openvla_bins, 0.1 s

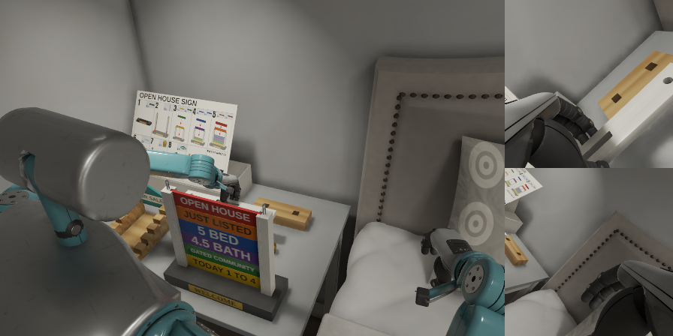R 343 185 729, 10 56 82, 11 -83 55, 49, tips 15 15 124, 24 78 125, 7 78 126. L -70 113 1230, 6 83 55, -42 53 -74, 29, tips 15 -25 124, 24 -68 125, 6 -68 125. Base. Camera 1613, -6 -83 -55

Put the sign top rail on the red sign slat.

128 128 128 128 128 128 130 128 128 128 128 128 128 128 128 128 126 117 112 128 128 128 37 128 128 128 128 128 128 128 128 128 128 128 128
